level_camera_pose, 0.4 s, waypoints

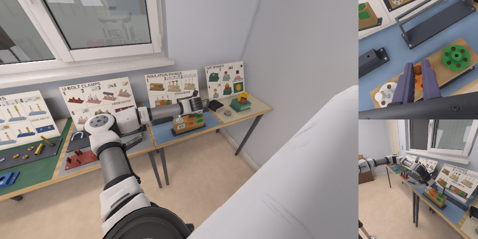R 66 477 587, -2 72 69, 100 0 4, 12. Base. Camera 632, 0 68 73, 100 0 0
R516619397498572569600500504012 B500500500

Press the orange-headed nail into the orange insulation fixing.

R516620397498573568600500504028
